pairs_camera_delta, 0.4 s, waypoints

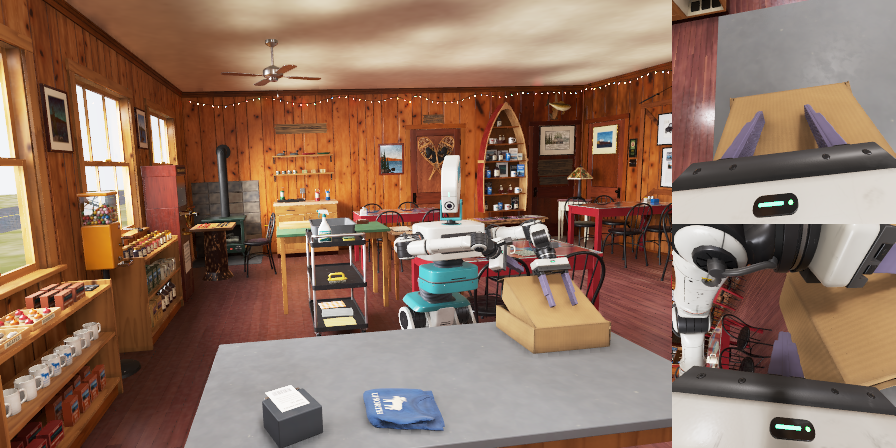R 746 183 1789, 78 45 44, -22 85 -47, 0. L 823 285 1597, 11 89 -44, -99 6 -13, 75. Base. Camera 672, -4 -99 -13

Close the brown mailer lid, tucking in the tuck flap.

R: position x=+0 y=+2 z=-1 rotation rx=-0.1 ry=+0.3 rz=-0.3 | L: position x=+0 y=+1 z=+0 rotation rx=+0.1 ry=+0.0 rz=+0.0 | base forward=+0 left=+0 turn_left=+0.0
